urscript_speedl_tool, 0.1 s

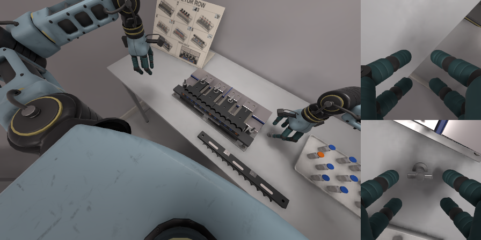R 432 489 188, 0 100 0, 32 0 95, 46, tips 19 -31 132, 19 31 131, -19 31 131, -19 -31 131. L -142 356 413, 0 100 0, -7 0 -100, 20, tips 19 18 131, 19 -18 131, -19 -18 131, -19 18 131. Base. Camera 550, 0 90 44, 100 0 0

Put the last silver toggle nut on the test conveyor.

speedl(in_tool([-0.034, 0.002, 0.046, 0.01, 0.00, 0.08]), a=5) # right
rq_move(148) # right
set_thumb([0.000, 0.000, 0.000]) # right
set_index([0.000, 0.000, 0.000]) # right
set_middle([0.000, 0.000, 0.000]) # right
set_ring([0.000, 0.000, 0.000]) # right
speedl(in_tool([0.000, 0.000, 0.000, 0.00, 0.00, 0.00]), a=5) # left
rq_move(210) # left
set_thumb([0.000, 0.000, 0.000]) # left
set_index([0.000, 0.000, 0.000]) # left
set_middle([0.000, 0.000, 0.000]) # left
set_ring([0.000, 0.000, 0.000]) # left
set_base([0.000, 0.000, 0.00])
